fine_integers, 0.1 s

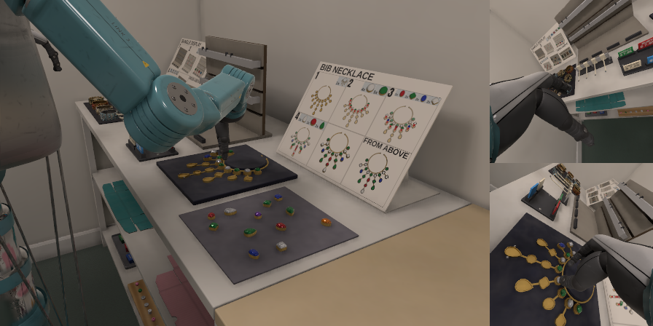R 467 -294 63, 0 0 -100, 75 66 0, 13, tips 15 27 124, 15 67 126, 7 43 74. L 372 283 238, 0 0 -100, -100 0 0, 96, tips 15 12 123, 21 -106 124, 4 -106 125. Base. Camera -297 -807 418, 80 47 -39, 51 -86 0
46748,-29432,6346,12866,28656,29,1349,1489,2671,12435,1511,6702,12576,655,4338,7387,37200,28323,23845,22206,-22212,15,9600,1516,1198,12310,2122,-10566,12424,412,-10620,12530,0,0,0

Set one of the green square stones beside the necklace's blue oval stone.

44282,-34124,6246,14833,27687,29,1352,1497,2639,12436,1461,6752,12569,648,4358,7342,37192,28325,23826,22212,-22217,-7,9600,1514,1198,12310,2122,-10566,12424,412,-10620,12530,-6,-2,0
